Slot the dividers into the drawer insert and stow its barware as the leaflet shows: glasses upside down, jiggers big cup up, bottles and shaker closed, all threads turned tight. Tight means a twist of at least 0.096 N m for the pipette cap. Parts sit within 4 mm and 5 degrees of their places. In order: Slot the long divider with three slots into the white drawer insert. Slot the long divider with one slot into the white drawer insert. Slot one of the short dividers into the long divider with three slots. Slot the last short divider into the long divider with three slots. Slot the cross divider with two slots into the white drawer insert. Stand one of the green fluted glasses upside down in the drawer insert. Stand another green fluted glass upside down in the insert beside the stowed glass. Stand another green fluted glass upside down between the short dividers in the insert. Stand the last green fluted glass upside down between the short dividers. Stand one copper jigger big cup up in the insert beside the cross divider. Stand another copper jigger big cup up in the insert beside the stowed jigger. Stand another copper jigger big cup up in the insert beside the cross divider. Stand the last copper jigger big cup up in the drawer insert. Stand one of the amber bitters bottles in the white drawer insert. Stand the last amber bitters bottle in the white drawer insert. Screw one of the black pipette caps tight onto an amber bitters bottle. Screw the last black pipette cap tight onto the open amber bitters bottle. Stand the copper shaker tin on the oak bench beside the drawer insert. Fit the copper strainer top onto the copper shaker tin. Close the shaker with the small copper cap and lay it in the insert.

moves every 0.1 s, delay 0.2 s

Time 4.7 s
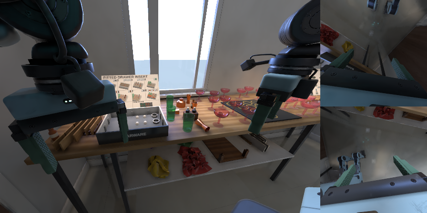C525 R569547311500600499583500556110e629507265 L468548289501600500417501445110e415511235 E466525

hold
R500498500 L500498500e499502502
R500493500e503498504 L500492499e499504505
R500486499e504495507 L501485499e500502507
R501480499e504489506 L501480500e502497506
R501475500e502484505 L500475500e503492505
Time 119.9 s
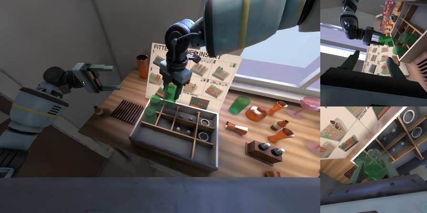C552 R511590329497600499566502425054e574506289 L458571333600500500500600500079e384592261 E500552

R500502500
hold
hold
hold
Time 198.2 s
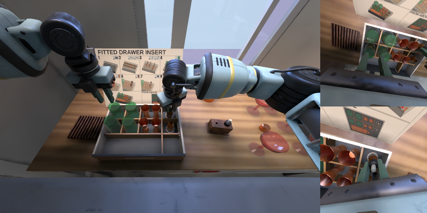C552 R512610325502599513582491556024e585551297 L450582314501600500600499500030e382530276 E500552

R500502500491484500500
R499502499493486500500
R500501499496491500500
R500500500
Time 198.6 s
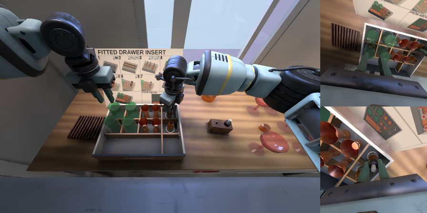C552 R512610325500600501555499583024e584552297 L450582314500600500600500500030e382530276 E500552

hold
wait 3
R500500499
hold
hold
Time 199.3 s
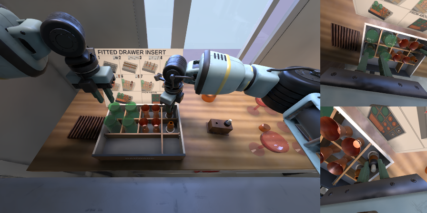C552 R512610325500600500553500585024e584552297 L450582314500600500600500500030e382530276 E500552

hold
R500503500500508500500
R500506500500518500500
R500505500500532500500
R500503500500545501500
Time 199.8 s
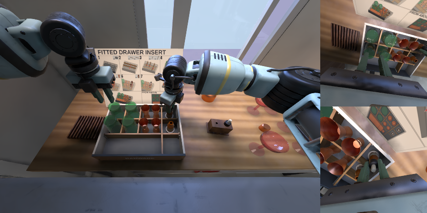C552 R512611325500600500560500580024e584552297 L450582314500600500600500500030e382530276 E500552

R500504500500551501500
R500504500500552500500e500501500
R500504500500552500500
R500503500500552500500
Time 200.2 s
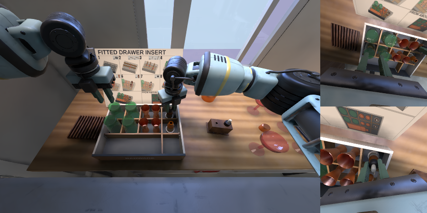C552 R512611325500600500594500534024e584554297 L450582314500600500600500500030e382530276 E500552

R500504500500552500500
R500504500500552500500
R500504500500552500500
R500504500500552500500
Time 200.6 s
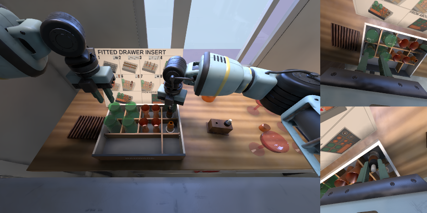C552 R512611325500600500590500457024e584554297 L450582314500600500600500500030e382530276 E500552

R500504500500552501500
R500504500500553501500
R500504500500553500500
R500504500499552500500e499502500
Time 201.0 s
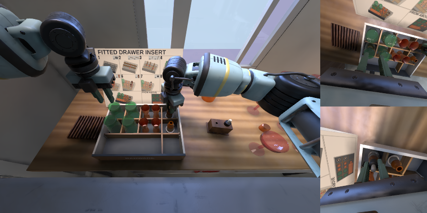C552 R512611325500600500524500403024e584556297 L450582314500600500600500500030e382530276 E500552

R500504499499552500500
R500504499500552500500
R500504499500552500500
R500504499500553501500
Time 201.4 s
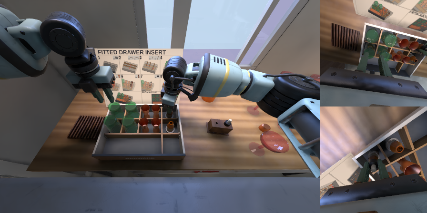C552 R512611325500600500456500410024e584557297 L450582314501600500600499500030e382530276 E500552

R500504500499553501500
R500504500499552500500
R500504499500552500500
R500504499500553500500
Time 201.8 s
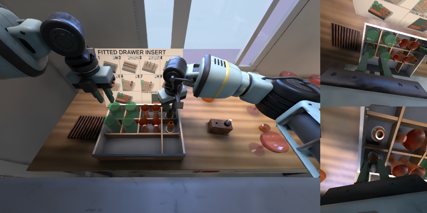C552 R512611325500600500405500469024e584559297 L450582314500600500600500500030e382530276 E500552

R500504500499552501500
R500504500499552501500
R500504500500552500500
R500504499500552500500e500504499
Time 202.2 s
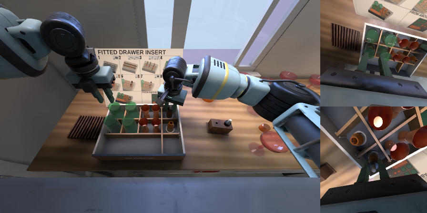C552 R512611325500600500411500545024e583561296 L450582314501600500600499500030e382530276 E500552

R500504500500553501500
R500504500500549501500
R500504500500530500500
R500504500500511500500
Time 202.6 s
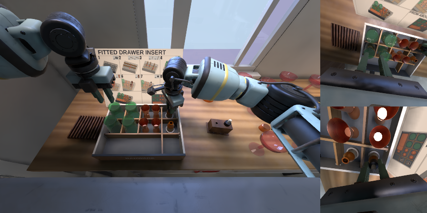C552 R512612325500600500470500595024e583563296 L450582314501600500600499500030e382530276 E500552

hold
hold
R500502500
R500500500500500500510
hold
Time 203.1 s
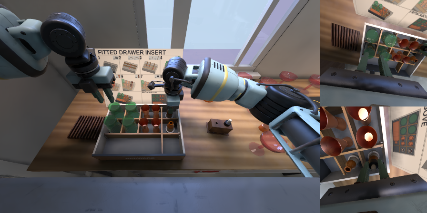C552 R512612325500600500496500600024e583564296 L450582314500600500600500500030e382530277 E500552

hold
hold
R500500500500496501500
R500500500500477500500
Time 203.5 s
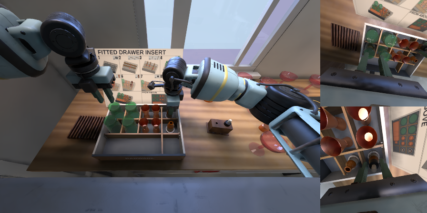C552 R512612324500600500496500600034e583564296 L450582314500600500600500500030e382530276 E500552

R500500500500457500500 L500500500
R500500500500449500500
R500500500500447500500
R500500500500447500500
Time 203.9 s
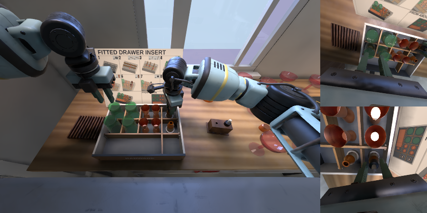C552 R512612324500600500454500589034e584563296 L450582314500600500600500500030e382530276 E500552

R500500500500447500500
R500500500500447499500
R500500500500447500500
R500500500500447500500
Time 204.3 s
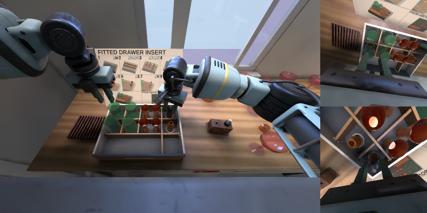C552 R512612324500600500404500528034e584561296 L450582314500600500600500500030e382530276 E500552

R500500500501447500500
R500500500500447500500
R500500500500447500500
R500500500500447500500e500492501
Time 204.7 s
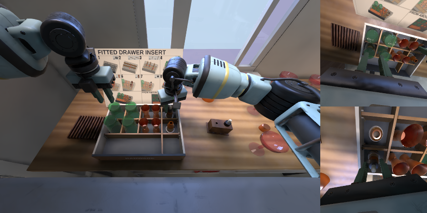C552 R512612324500600500409500459034e584559297 L450582314500600500600500500030e382530276 E500552

R500500500500447500500
R500499500500447500500
R500501500500447500500
R500500500500447500500
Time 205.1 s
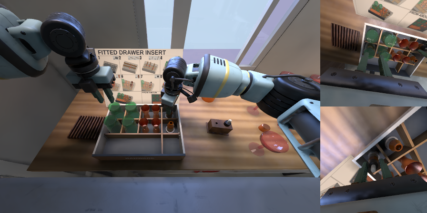C552 R512612325500600500467500406034e584557297 L450582314501600500600499500030e382530276 E500552

R500500500500447500500
R500500500500447500500
R500500500500447500500
R500500500500447500500
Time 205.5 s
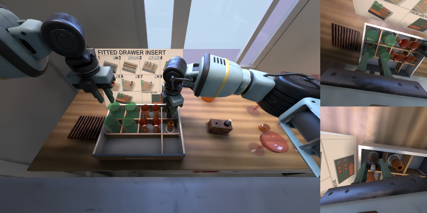C552 R512612325500600500546500411034e584556297 L450582314500600500600500500030e382530276 E500552

R500500500500446500500
R500500500500447500500
R500500500500447500500
R500500500501447500500
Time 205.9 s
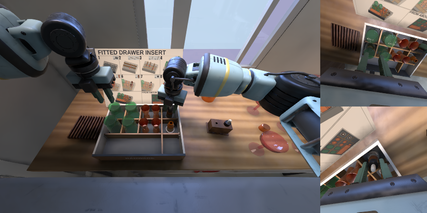C552 R512612325500600500596500472034e584555297 L450582314500600500600500500030e382530276 E500552

R500500500501451500500
R500500500500469500500
hold
hold
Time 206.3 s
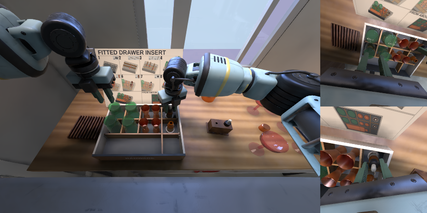C552 R512612325499600500587500549034e584554297 L450582314500600500600500500030e382530276 E500552

R500500500500500499466
hold
R500500500500500500500
hold
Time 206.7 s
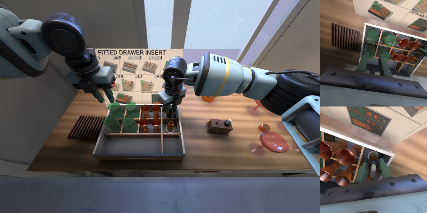C552 R512612325500600500582500557027e584554297 L450582314500600500600500500030e382530276 E500552

hold
hold
R500501500500523500500e500498500
R500502500500545500500
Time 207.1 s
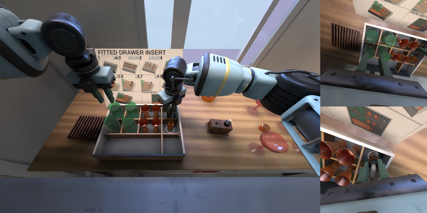C552 R512612325500600500582500557024e584554297 L450582314500600500600500500030e382530276 E500552

R500502501500552500500
R500503500500553500500
R500503500500553500500
R500503500500554500500
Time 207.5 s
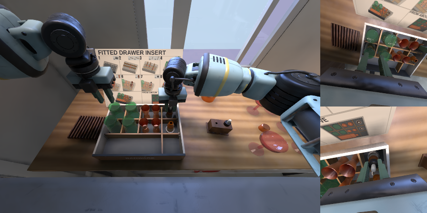C552 R512612325500600500599500486024e584555297 L450582314500600500600500500030e382531277 E500552

R500503500500553500500
R500503500500553500500
R501503500500553500500e501502500
R501503500500553500500
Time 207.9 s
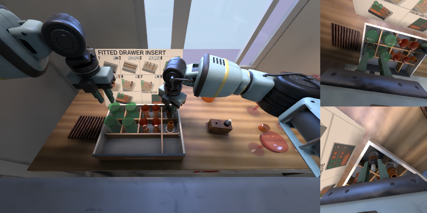C552 R511612325500600500566500425024e584556297 L450582314500600500600500500030e382531277 E500552

R501503500500553500500
R500503500500554500500
R500503500500554500500
R500503500500553500500
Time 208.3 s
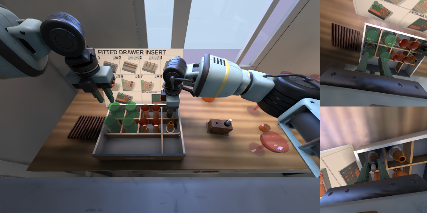C552 R512612325500600500491500400024e584556297 L450582314501600500600499500030e382530276 E500552

R501503499500553501500
R501503499500553501500
R500504500499553500500
R500505500499553500500
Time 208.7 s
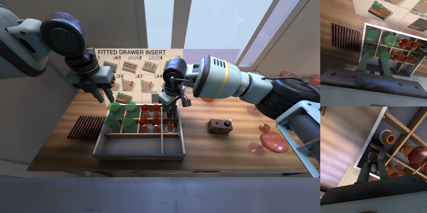C552 R512612325500600501422500438024e584559297 L450582314501600500600499500030e382530276 E500552

R500505499500553500500e500504499
R500505499500553501500
R500506499499554501500
R500506500499554500500
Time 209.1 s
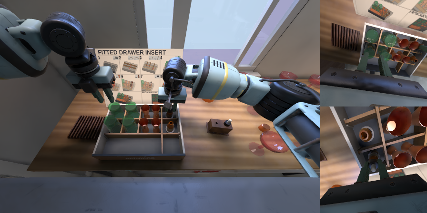C552 R512612325500600500401500514024e584561297 L450582314501600500600499500030e382531277 E500552

R499506499499553500500
R500506499500553500500
R501506500500554501500
R500506500500550501500
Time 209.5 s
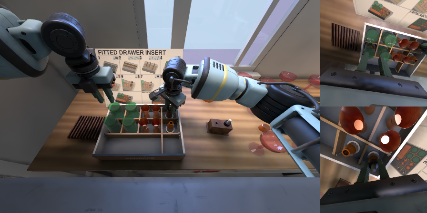C552 R512612325500600500442500581024e583563296 L450582314501600500600499500030e382531277 E500552

R500506500499531500500
hold
R500506500500502500500
hold
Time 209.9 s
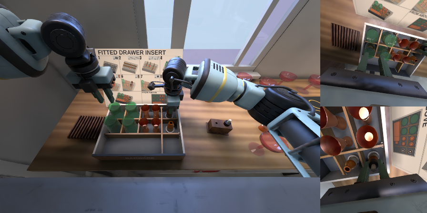C552 R512612325500600500496500600024e583566296 L450582314500600500600500500030e382530277 E500552

hold
R500503500
R500501500500499500514
R500500500
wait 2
